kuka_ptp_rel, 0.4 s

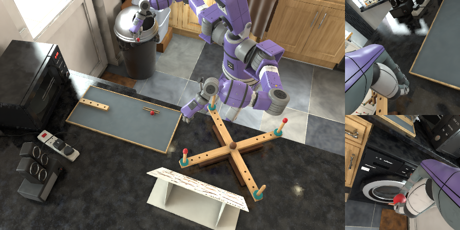R joints 107 115 -95 91 117 -51 -44, 296 -597 63, 0 0 -100, 99 17 0, 7, tips 15 32 124, 15 63 126, 7 45 63, -10 42 56. L joints 129 50 -94 109 75 -71 52, 538 154 191, -1 0 -100, -98 17 1, 0, tips 14 -38 124, 19 -49 125, 7 -44 68, -10 -41 61. Torso joints 464. Base. Camera 1104 682 1345, -37 -42 -82, -76 65 1

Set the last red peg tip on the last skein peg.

R: PTP_REL {A1 -0.49, A2 0.05, A3 0.62, A4 0.66, A5 -0.73, A6 -0.07, A7 0.99}
R: GRIP(0.0)
L: PTP_REL {A1 -0.06, A2 0.29, A3 0.01, A4 0.01, A5 0.06, A6 0.15, A7 -0.24}
L: SET_thumb({thumb_x -0.4, thumb_y 1.4, thumb_z -0.3})
SET_base({forward -0.6, left 3.0, turn_left -1.14})
